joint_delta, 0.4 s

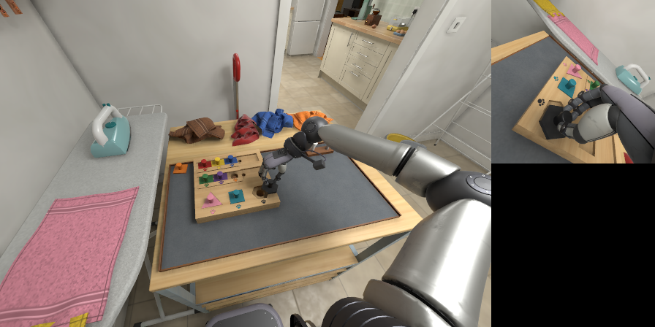R joints 116 64 60 98 -42 -65 -60, 455 -174 946, -12 6 -99, 17 99 4, 13, tips 13 27 104, 20 54 105, 5 52 105, -8 35 47. Torso joints 728. Base. Head -12 47. Camera 129 -19 1401, 67 -15 -73, -21 -98 0

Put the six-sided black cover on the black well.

R477454502502515537495487t501510497i499494498m500495498r500499501 B500500500
